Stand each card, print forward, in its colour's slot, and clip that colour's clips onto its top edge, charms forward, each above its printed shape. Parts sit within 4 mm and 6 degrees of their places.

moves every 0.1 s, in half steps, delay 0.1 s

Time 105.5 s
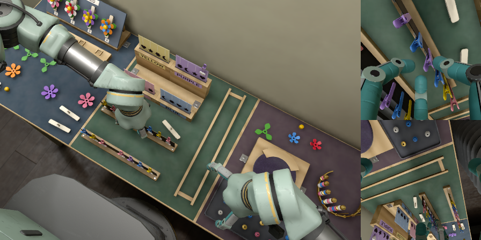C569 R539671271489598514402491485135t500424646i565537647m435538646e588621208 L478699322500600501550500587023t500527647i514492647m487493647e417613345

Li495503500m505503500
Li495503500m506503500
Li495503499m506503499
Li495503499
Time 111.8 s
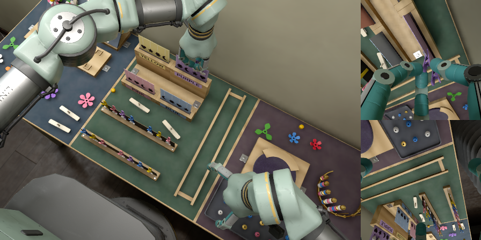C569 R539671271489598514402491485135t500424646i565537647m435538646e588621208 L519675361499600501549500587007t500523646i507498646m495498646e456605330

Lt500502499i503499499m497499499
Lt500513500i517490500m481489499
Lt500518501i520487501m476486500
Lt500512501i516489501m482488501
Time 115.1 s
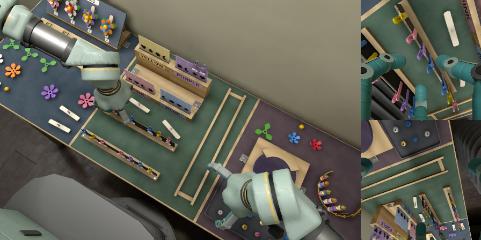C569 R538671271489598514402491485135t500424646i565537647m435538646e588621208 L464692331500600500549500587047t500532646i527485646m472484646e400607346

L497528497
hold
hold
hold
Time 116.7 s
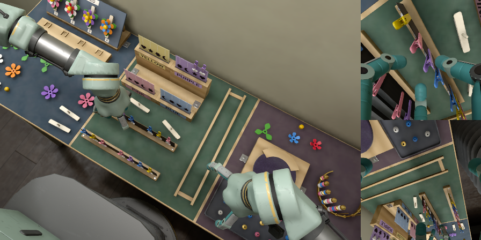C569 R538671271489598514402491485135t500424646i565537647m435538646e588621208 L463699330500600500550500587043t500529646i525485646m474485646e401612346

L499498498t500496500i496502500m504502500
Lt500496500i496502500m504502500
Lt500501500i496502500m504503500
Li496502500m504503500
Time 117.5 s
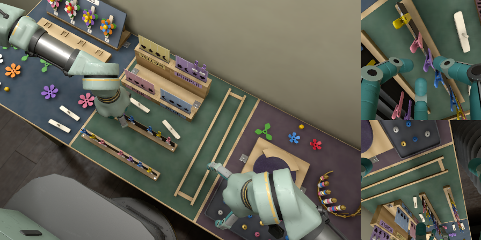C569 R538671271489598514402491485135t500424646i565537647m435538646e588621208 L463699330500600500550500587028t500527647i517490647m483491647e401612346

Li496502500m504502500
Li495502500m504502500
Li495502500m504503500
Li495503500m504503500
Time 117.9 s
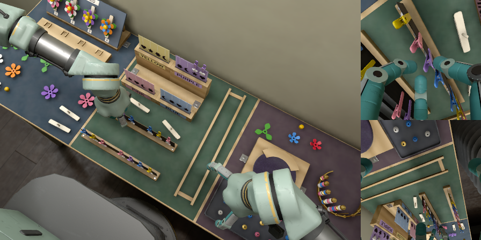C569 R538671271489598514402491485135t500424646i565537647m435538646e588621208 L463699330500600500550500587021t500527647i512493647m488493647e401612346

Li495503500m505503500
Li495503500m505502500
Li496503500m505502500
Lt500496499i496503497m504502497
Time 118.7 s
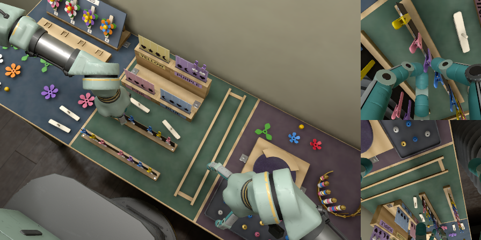C569 R538671271489598514402491485135t500424646i565537647m435538646e588621208 L463699330500600500550500587008t500524646i505499646m494498646e401612346

Lt500474485i467517469m532517470
Lt500475486
Li467516470m532515471
Lt500480489i468515471m532514472
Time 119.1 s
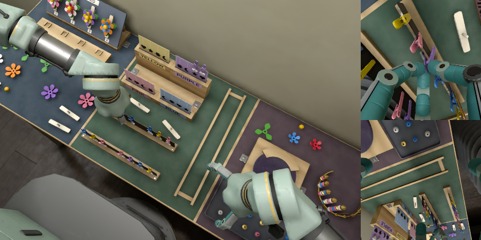C569 R538671271489598514402491485135t500424646i565537647m435538646e588621208 L463699330500600500550500587003t500519644i504501645m495501645e401612346

L499486498
L499466498
L500434500
L504404502
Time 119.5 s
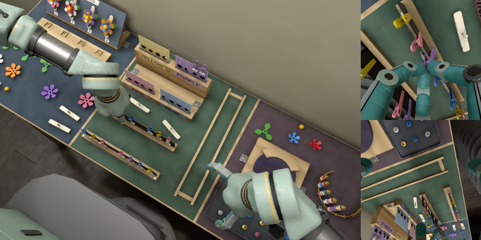C569 R538671271489598514402491485135t500424646i565537647m435538646e588621208 L463698330500600500550500587003t500519644i504502645m495501645e400611346

L524390511
L555398527e541432493
L588416545
L609432556
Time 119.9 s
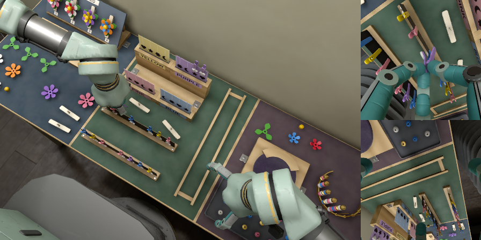C569 R538671271489598514402491485135t500424646i565537647m435538646e588621208 L465684331500600500550500587003t500519644i504502645m495501645e401601346

L619440561
L620444560501498502500
L619444561
L618446559
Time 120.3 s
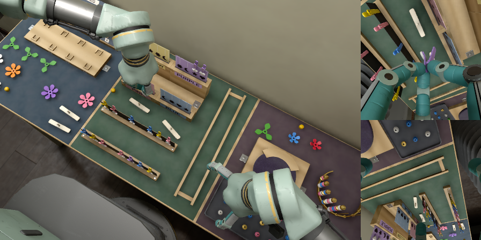C569 R539671271489598514402491485135t500424646i565537647m435538646e588621208 L485672342499600500549501587003t500519644i504502645m495501645e417595344

L611452567
L602464575
L583478580
L560492575
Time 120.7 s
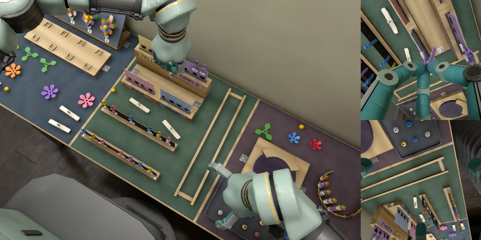C569 R539671271489598514402491485135t500424646i565537647m435538646e588621208 L502664351499600500549501587003t500519644i504502645m495501645e436593338

L537496558
L516500533
hold
L497498503
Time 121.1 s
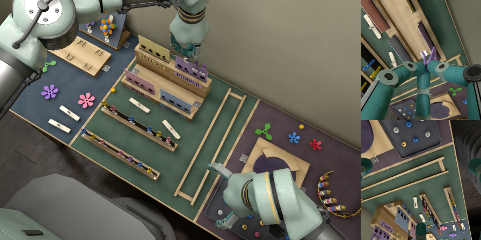C569 R539671271489598514402491485135t500424646i565537647m435538646e588621208 L513663363499600500549501587003t500519644i504502645m495501645e449597333

hold
hold
L495502497
L493506495502498499500
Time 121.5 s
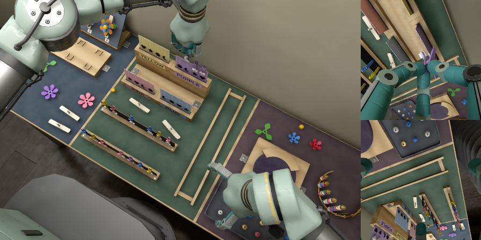C569 R539671271489598514402491485135t500424646i565537647m435538646e588621208 L513663364499600500549500587003t500519644i504502645m495501645e450597332

L491518495
L492528496
L494538499500500500500
L497540500
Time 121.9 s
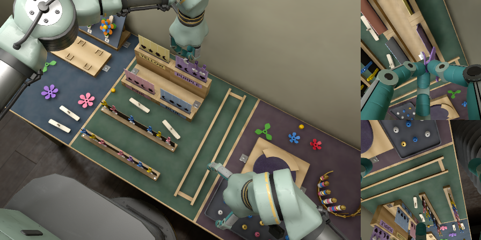C569 R539671271489598514402491485135t500424646i565537647m435538646e588621208 L513667364499600501548499588003t500519644i504502645m495501645e449598333

L497536500
L497532500
L496522498
L496514498
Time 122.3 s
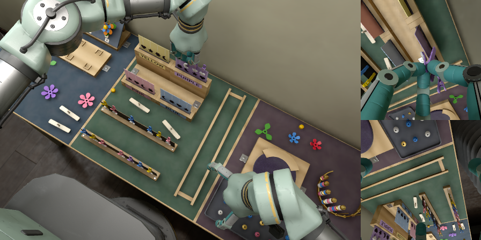C569 R539671271489598514402491485135t500424646i565537647m435538646e588621208 L513673364499600501548500587003t500519644i504502645m495501645e449602334

hold
L496502498
hold
hold
hold
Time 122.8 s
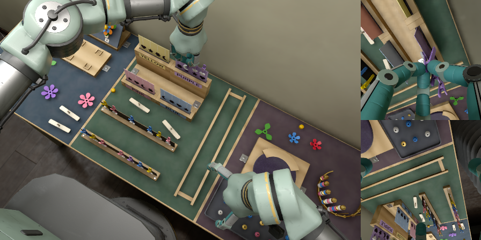C569 R539671271489598514402491485135t500424646i565537647m435538646e588621208 L513675364499600501548500588003t500519644i504502645m495501645e449604334

hold
L495498497
L492498496
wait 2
L496496498
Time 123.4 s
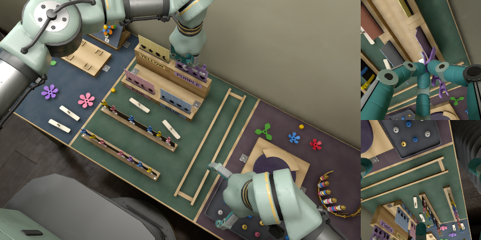C569 R539671271489598514402491485135t500424646i565537647m435538646e588621208 L512675364499600501548500588003t500519644i504502645m495501645e449604334

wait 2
L497498500t500489495i482508488m518508488
L498498501t500499500i499500500m501500500
Lt500501500i501499500m499499500
Lt500501499i502500499m498500499
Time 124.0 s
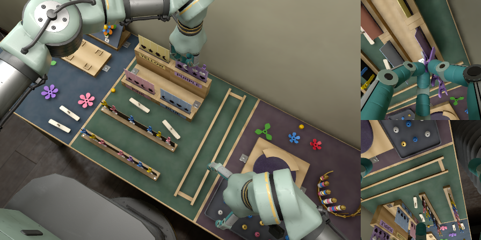C569 R539671271489598514402491485135t500424646i565537647m435538646e588621208 L513675364499600501548500588005t500521645i505500646m494500646e449604334

Lt500500498i502501498m498501498
L495496497t500506499i510495499m490495499
L496494498t500517501i524486499m478485500
L496488498t500518502i524484500m480485501
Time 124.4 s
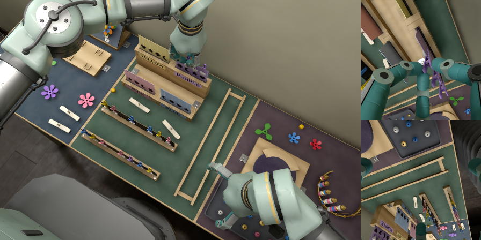C569 R539671271489598514402491485135t500424646i565537647m435538646e588621208 L513675364499600501548500588011t500525645i507498646m491499645e450604334

L493472495t500509502i514490501m488490501
L487458484t500499501i504496501
L472466459t500494500
L455488431t500493500
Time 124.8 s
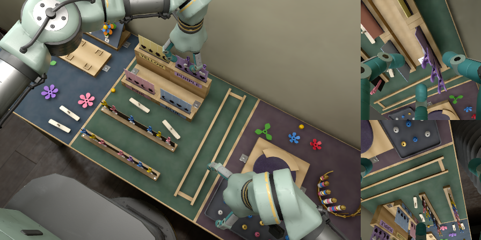C569 R539671271489598514402491485135t500424646i565537647m435538646e588621208 L513672364499600501548500587053t500539647i529484646m472485646e449602334

L440514407t500494500
L431524396i499500500
L428528389
L428528386
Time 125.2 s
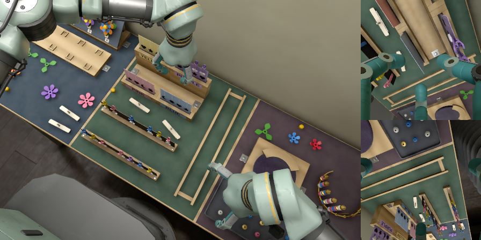C569 R539671271489598514402491485135t500424646i565537647m435538646e588621208 L506671353499600502548499588048t500533647i528484646m472485646e437597339

L430530385497502500500
L430530385
L427530384
L428530386
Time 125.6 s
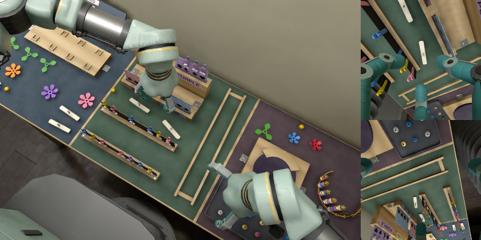C569 R539671271489598514402491485135t500424646i565537647m435538646e588621208 L495676335500600501549499587047t500531647i527484646m472485646e427598342

L428530386
L428530386
L428530386
L429534387499502498500
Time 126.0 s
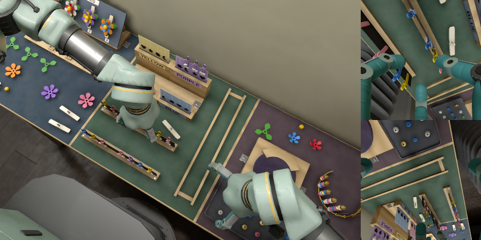C569 R539671271489598514402491485135t500424646i565537647m435538646e588621208 L483682314500600501549499587047t500531647i527484646m472485646e424601344

L440548404
L454566427
L470570457
L484564480
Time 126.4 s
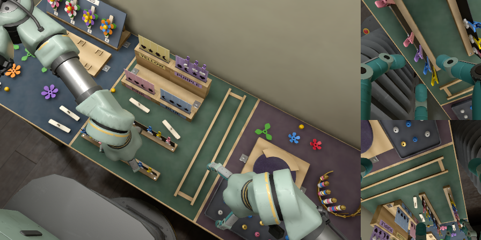C569 R539671271489598514402491485135t500424646i565537647m435538646e588621208 L473690297501600501550499587047t500531647i527484646m472485646e426608344

L494542492
L496522498
hold
L497500500500500500500
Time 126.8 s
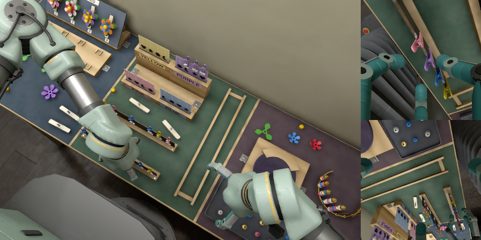C569 R539671271489598514402491485135t500424646i565537647m435538646e588621208 L471699295500600500550500587047t500531647i527484646m472485646e427615343

hold
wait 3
L500498500
hold
hold
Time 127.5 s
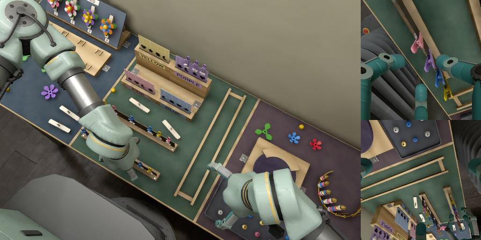C569 R539671271489598514402491485135t500424646i565537647m435538646e588621208 L472699295500600500550500587047t500531647i527484646m472485646e427616343

hold
Lt500498500i499500500m501500500
Lt500495500i496502500m504502500
Lt500495500
Lt500495500i496502500
L497498500t500495500i496502500m504502500
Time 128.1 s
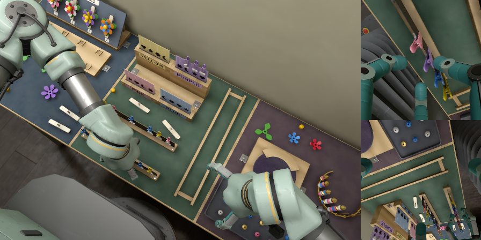C569 R539671271489598514402491485135t500424646i565537647m435538646e588621208 L472699295500600500550500587039t500527647i524486646m476486646e427616343

Lt500497500i496502500
Lt500500499i496502500m504502500
Lt500501499i496502500m504502500
Li496503500
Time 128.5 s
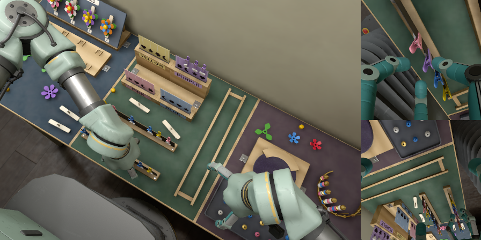C569 R539671271489598514402491485135t500424646i565537647m435538646e588621208 L472699295500600500550500587032t500526647i520488646m479488646e427616343

Li496503500m504502500
Li496503500m504502500
Lt500501500i496502500
Li496502500m504502500
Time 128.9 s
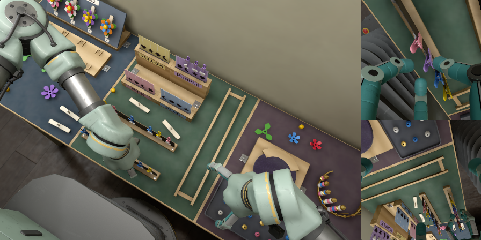C569 R539671271489598514402491485135t500424646i565537647m435538646e588621208 L472699295500600500550500587026t500526646i516491646m483490646e427616343

Li496502500m504502500
Li496502500m504502500
Li496503500m504502500
Li496503500m504502500
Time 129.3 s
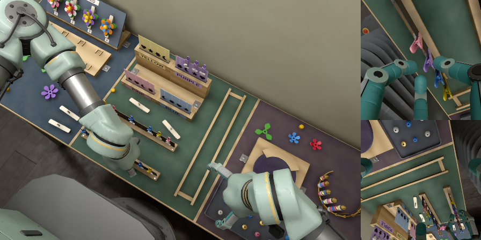C569 R539671271489598514402491485135t500424646i565537647m435538646e588621208 L472699295500600500550500587021t500527646i511493647m488493646e427616343

Li496503500m504502500
Li495502500m504503500
Li495502500m504503500
Li496502500m504503500
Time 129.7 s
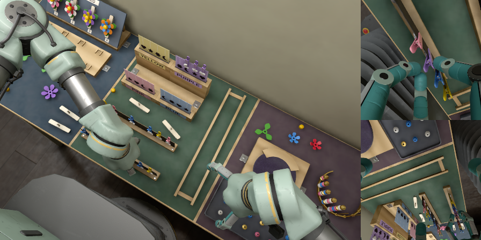C569 R539671271489598514402491485135t500424646i565537647m435538646e588621208 L472699295500600500550500587014t500527646i507496647m492495647e427616343

Li499501499
Lt500493498i490505494m510505494
Lt500497500i497501499m504501499
Lt500499501
Lt500492497i486506491m514506491
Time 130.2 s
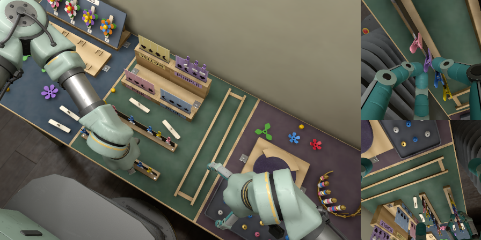C569 R539671271489598514402491485135t500424646i565537647m435538646e588621208 L472699295500600500550500587009t500525646i506499647m494498646e427616343

Lt500481491i474513479m526514479
Lt500474486i467517469m533517469
Li468516470m532516471
hold
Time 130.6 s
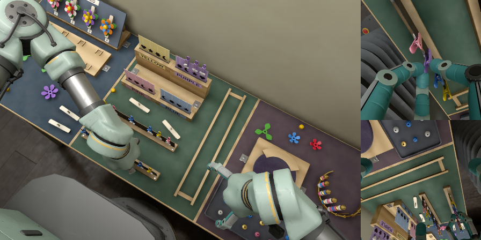C569 R539671271489598514402491485135t500424646i565537647m435538646e588621208 L472699295500600500550500587004t500521645i505501646m495500645e427616343

Lt500479489i468515471
hold
hold
L497478500
L497456500
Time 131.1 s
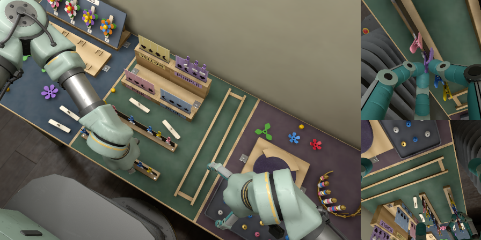C569 R539671271489598514402491485135t500424646i565537647m435538646e588621208 L472699295500600500550500587004t500520644i505501646m495500645e427616343

L498422501e494436499
L501400507e484420500
L516398536
L530412566
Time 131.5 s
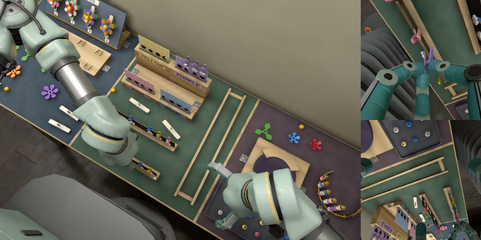C569 R539671271489598514402491485135t500424646i565537647m435538646e588621208 L472687296500600500550499587004t500520644i505501646m495500645e426608344

L544432596
L552448612
L554458618500498500500
L556460620
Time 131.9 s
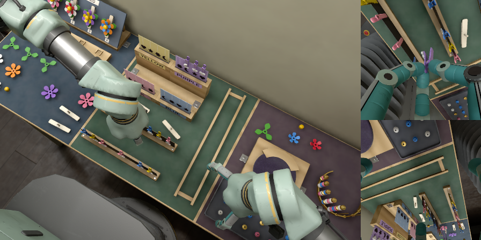C569 R539671271489598514402491485135t500424646i565537647m435538646e588622208 L478677308500600500550500587004t500520644i505501646m495500645e421598343

L556460620
L556460620
L556462620
L554462618503500500500
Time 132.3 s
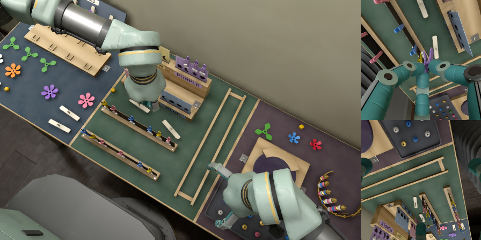C569 R539671271489598514402491485135t500424646i565537647m435538646e588622208 L489670331500600500549500587004t500520644i505501646m495500645e421594343

L554462618
L556464617
L556472614
L553482606
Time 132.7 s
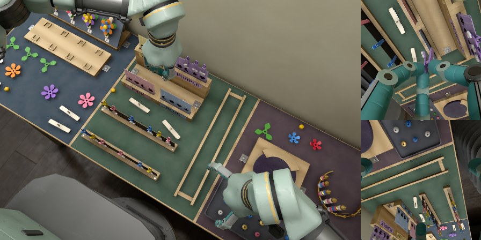C569 R539671271489598514402491485135t500424646i565537647m435538646e588622208 L498664351499600500549500587004t500520644i505501646m495500645e428592341

L546492589
L537498571502498499500
L522500544
hold
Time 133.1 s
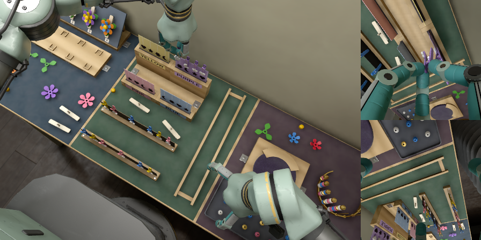C569 R539671271489598514402491485135t500424646i565537647m435538646e588622208 L505663364499600500549500587004t500520644i505501646m495500645e441595337

hold
hold
hold
hold
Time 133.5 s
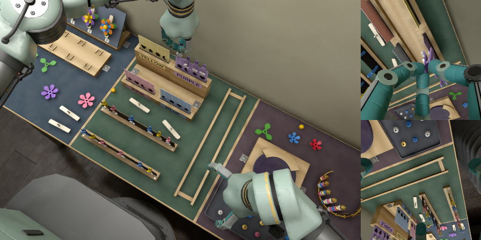C569 R539671271489598514402491485135t500424646i565537647m435538646e588622208 L507663367499600501548500588004t500520644i505501646m495500645e443596336

hold
L495498497
hold
hold
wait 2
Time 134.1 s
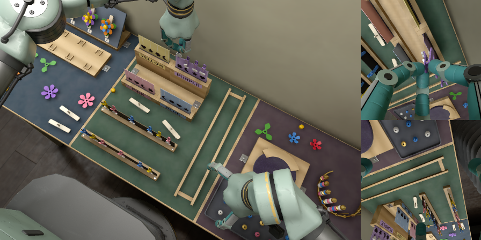C569 R539671271489598514402491485135t500424646i565537647m435538646e588622208 L507663367499600501548500588004t500520644i505501646m495500645e443596336

L497500500500502500500
L497506500
L497518500
L496530498
L496538498
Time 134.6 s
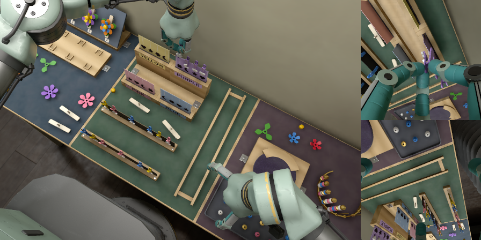C569 R539671271489598514402491485135t500424646i565537647m435538646e588622208 L507664367499600501549500587004t500520644i505501646m495500645e443597336

L496540498
L496538498
L497530500
L496522498
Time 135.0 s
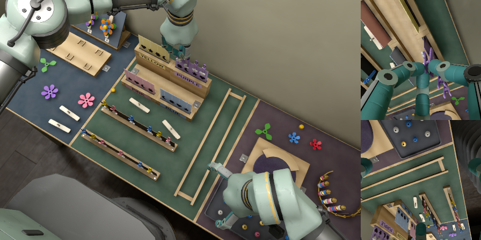C569 R539671271489598514402491485135t500424646i565537647m435538646e588622208 L507671367499600501549500587004t500520644i505501646m495500645e444601336

L496514498
L496508498
hold
hold
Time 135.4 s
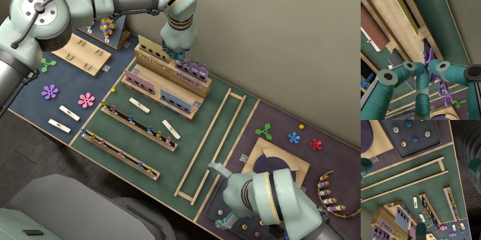C569 R539671271489598514402491485135t500424646i565537647m435538646e588622208 L507674367499600501549500587004t500520644i505501646m495500645e444603337

hold
L498496501t500484492i474512480m525512480
L501496504t500494498i490504495m509504495
Lt500501500i501500500m499500500
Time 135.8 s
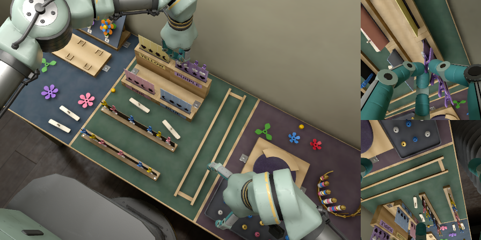C569 R539671271489598514402491485135t500424646i565537647m435538646e588622208 L507675368499600501549500587004t500521644i505501646m495500645e444603337

L500498503t500501500i502500500m498500500
Lt500501499i502500499m498500499
L496498498t500502499i503499499m497499499
L492498493t500513500i518488499m482489499
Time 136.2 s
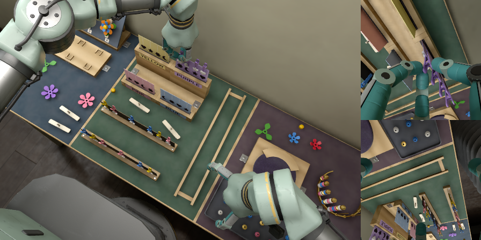C569 R539671271489598514402491485135t500424646i565537647m435538646e588622208 L508675368499600501549500587011t500525645i508499647m492498646e445604336

L491496489t500519501i524484499m477485500
L490496488t500513501i518487500m483488500
L490496488t500503501i508494501m492493501
Lt500495501
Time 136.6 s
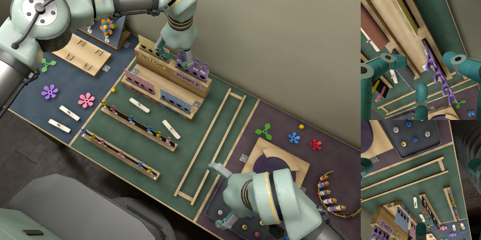C569 R539671271489598514402491485135t500424646i565537647m435538646e588622208 L507675367499600501549500587050t500541646i526486646m474486646e444603337

Lt500493501
L496494498t500493500
L497490500
L489472496
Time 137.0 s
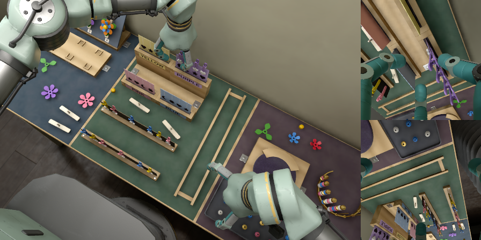C569 R539671271489598514402491485135t500424646i565537647m435538646e588622208 L506674367499600501549500587048t500533647i528485647m472484646e443603337

L477460490
L443472474
L408500456
L382526444
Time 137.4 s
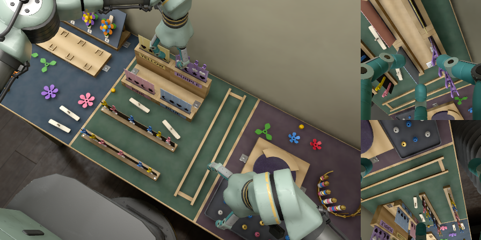C569 R539671271488598514402491485135t500424646i565537647m435538646e588622208 L504670365499600501549499587047t500532647i528485647m472484646e439599338

L370538438499502498500
L370540438
L372542437
L373540436
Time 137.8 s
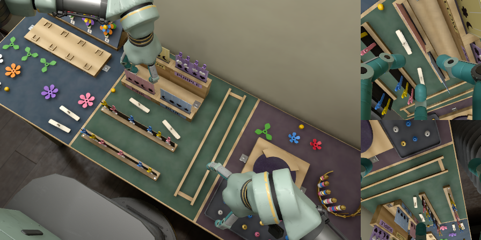C569 R538671271489598514402491485135t500424646i565537647m435538646e588622208 L484675356500600501549499587047t500532647i528485647m472484646e417598344

L373542436
L372542437
L376544439e395520495
L394558449e415530494
